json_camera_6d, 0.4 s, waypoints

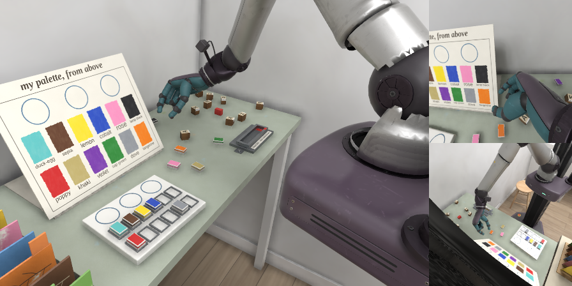R -131 -88 892, -47 88 -9, -74 -34 58, 19, tips 15 23 124, 15 71 126, 6 43 74, -10 41 66, -21 39 59. Base. Camera 496, 6 -86 -50
{"arm": {"position": [-0.131, -0.088, 0.892], "rotation": [-0.474, -0.337, -0.813, -0.743, -0.343, 0.575], "gripper": 0.019, "thumb": [0.015, 0.023, 0.124], "index": [0.015, 0.071, 0.126], "middle": [0.006, 0.043, 0.074], "ring": [-0.010, 0.041, 0.066], "little": [-0.021, 0.039, 0.059]}, "base": [0.000, 0.000, 0.000]}

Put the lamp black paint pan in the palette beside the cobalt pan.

{"arm": {"position": [-0.167, -0.122, 1.015], "rotation": [-0.464, -0.337, -0.819, -0.730, -0.378, 0.569], "gripper": 0.019, "thumb": [0.015, 0.023, 0.124], "index": [0.014, 0.070, 0.126], "middle": [0.006, 0.044, 0.074], "ring": [-0.010, 0.041, 0.066], "little": [-0.021, 0.039, 0.059]}, "base": [0.000, 0.000, 0.000]}
